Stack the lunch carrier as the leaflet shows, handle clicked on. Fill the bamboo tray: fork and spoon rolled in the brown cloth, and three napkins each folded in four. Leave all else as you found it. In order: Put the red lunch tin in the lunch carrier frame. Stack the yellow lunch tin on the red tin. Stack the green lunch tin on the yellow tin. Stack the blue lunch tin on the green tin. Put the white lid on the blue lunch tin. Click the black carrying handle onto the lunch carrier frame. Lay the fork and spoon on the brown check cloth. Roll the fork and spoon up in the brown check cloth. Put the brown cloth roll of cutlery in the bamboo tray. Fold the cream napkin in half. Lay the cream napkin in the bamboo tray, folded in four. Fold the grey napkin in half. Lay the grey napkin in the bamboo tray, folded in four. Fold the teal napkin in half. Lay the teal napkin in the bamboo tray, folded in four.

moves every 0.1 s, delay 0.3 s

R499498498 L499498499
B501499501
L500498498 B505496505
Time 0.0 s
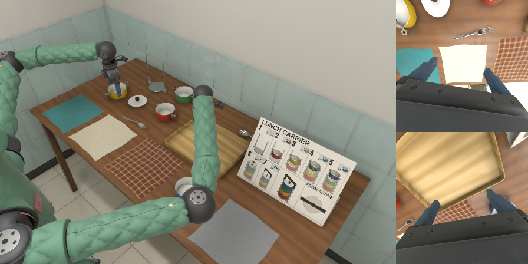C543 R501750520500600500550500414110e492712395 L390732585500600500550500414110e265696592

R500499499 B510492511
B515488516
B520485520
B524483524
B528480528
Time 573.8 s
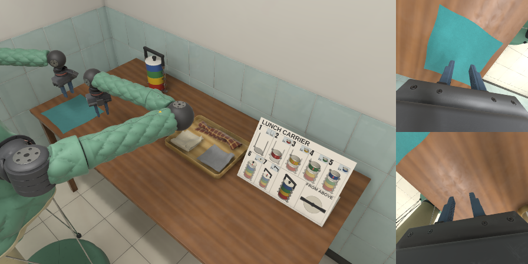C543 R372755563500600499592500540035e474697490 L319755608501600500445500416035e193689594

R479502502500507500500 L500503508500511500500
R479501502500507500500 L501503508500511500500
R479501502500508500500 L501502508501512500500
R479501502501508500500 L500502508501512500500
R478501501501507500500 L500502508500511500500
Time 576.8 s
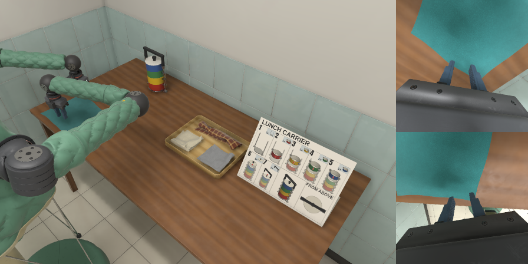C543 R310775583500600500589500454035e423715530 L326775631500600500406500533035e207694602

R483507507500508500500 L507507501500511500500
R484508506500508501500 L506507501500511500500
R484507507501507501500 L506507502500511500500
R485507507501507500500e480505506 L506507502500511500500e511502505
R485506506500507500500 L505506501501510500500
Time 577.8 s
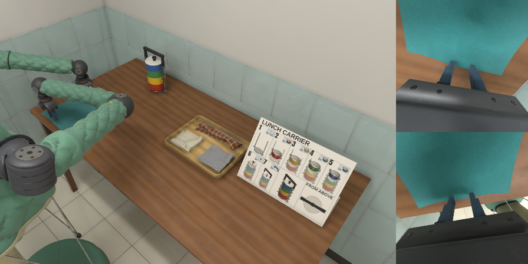C543 R294783591500600500574500433035e407721535 L332784634500600500425500566035e214696604

R500498499
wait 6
L500498498
hold
hold
L500498499
R500499499
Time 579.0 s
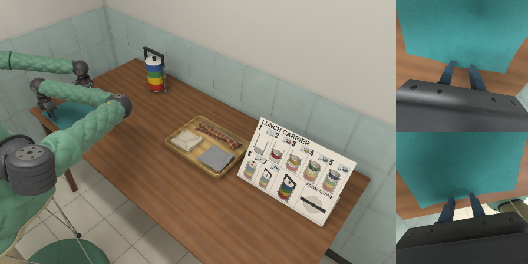C543 R292784592500600500572500431035e405722536 L333785634500600500428500569035e215697605

R501503499 L501502498
R501506499 L502506498
R501508499 L502508498500501500500
R501507499500501500500 L502507498
R501504499 L501503498
R501500499
hold
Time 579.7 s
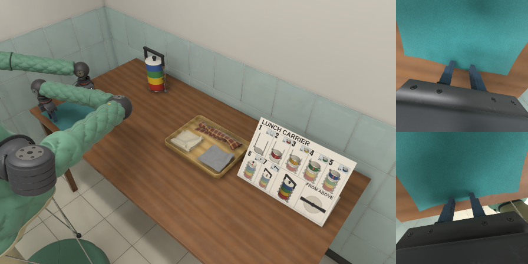C543 R292788592500600500572500431035e405724535 L333788634500600500428500570035e216698605

hold
L500499499
R500500499 L500500499
R500501499 L500501499
R500502498 L500502499
R500502498 L500501498
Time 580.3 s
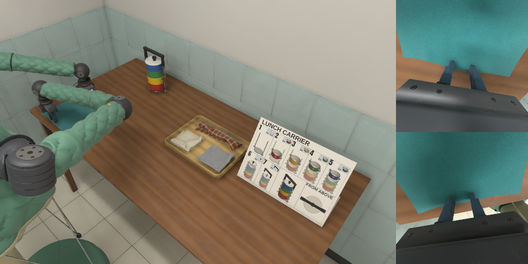C543 R292789592500600500571500430035e405724535 L334789634500600500428500570035e216699605

R500502499500500500497 L500502498500500500497
hold
hold
hold
hold
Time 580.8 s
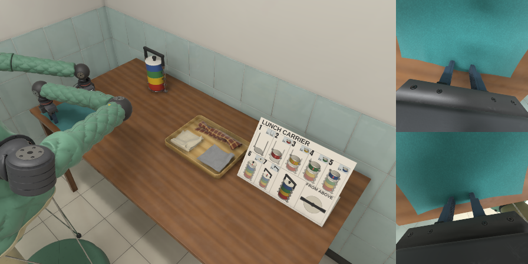C543 R292789592500600500571500430032e405725535 L334789634500600500428500570035e216699605

hold
R501502498500500500503
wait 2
R500502499500500500497
L500501499500500500496
R500501499500500500496
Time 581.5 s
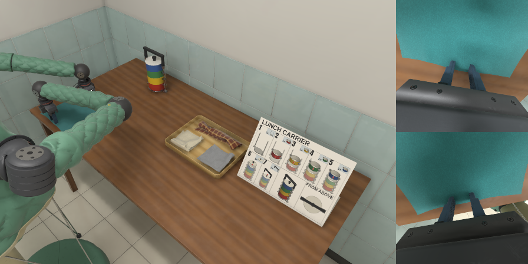C543 R292789592500600500571500430035e405725535 L334789634500600500428500570032e216699605

R501501499500500500496
hold
hold
hold
R500502498500500500496 L500501498500500500496
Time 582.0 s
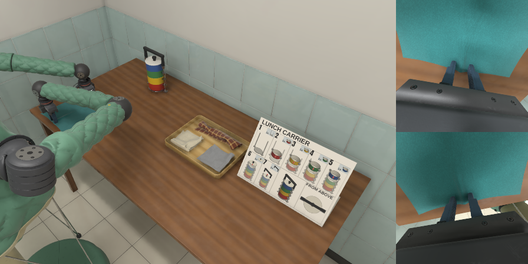C543 R292789592500600500571500430028e405725535 L334789634500600500428500570029e216699605

hold
R500501499500500500497 L500501498500500500497
hold
hold
R501502498
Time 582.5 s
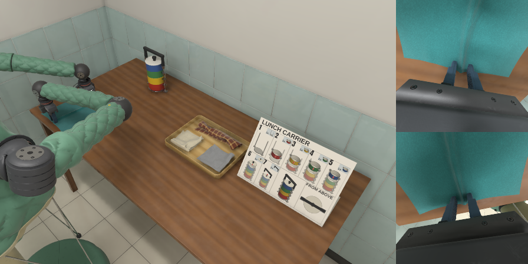C543 R292789592500600500571500430022e404725535 L334789634500600500428500570022e216699605

R501502498501500500496 L500501499500500500496
hold
R500501499500500500500
hold
R500502499500500500496 L500502498500500500496
hold
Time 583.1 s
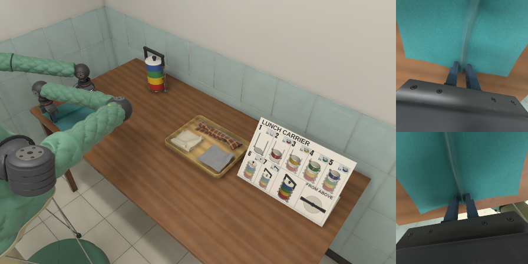C543 R292789592500600500571500430018e405725535 L334789634500600500428500570018e216699605

L500501498500500500497
L500501499500500500493
R500501499500500500496 L500501499500500501497
L500501498500500501504
R501501498500500500497 L500501498500500500500
